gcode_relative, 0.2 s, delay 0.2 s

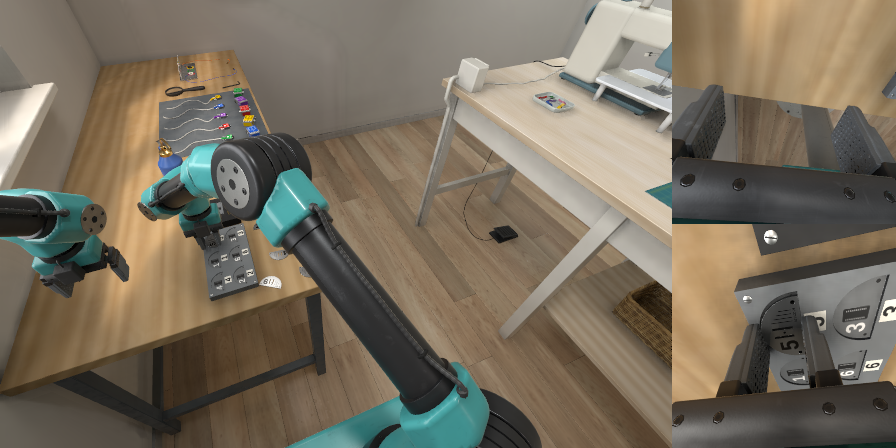R 683 99 32, -9 0 -100, -1 -100 0, 31. L 548 307 150, 0 0 -100, 0 -100 0, 94. Camera 44 -29 700, 63 -24 -74, -36 -93 0

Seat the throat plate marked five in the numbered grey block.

T1 G91 G1 X0.4 Y-0.2 Z0.0 A0.0 B0.0 C0.0 S20.5
